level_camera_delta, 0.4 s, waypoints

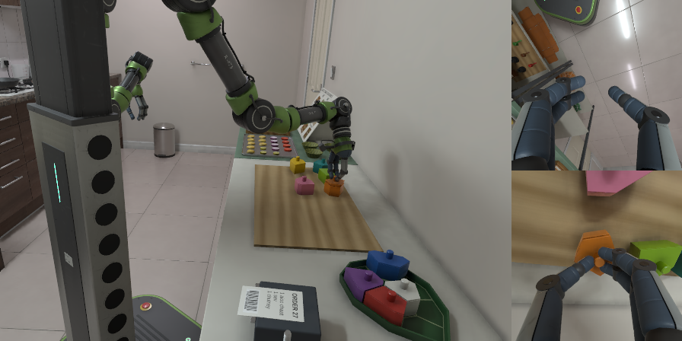R 317 435 1157, 0 99 10, -27 -10 96, 4, tips 0 -11 145, 12 11 147, -12 11 147. L -507 341 1513, 9 99 -4, -88 10 46, 31, tips 0 25 146, 12 -24 146, -12 -24 146. Base. Camera 1353, 2 35 94, 100 -6 0

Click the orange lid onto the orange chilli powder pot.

R500518500500500500496t500508496i500493497m500491497 L500500500500500500501t500501500i500500500m500501500 B500500500
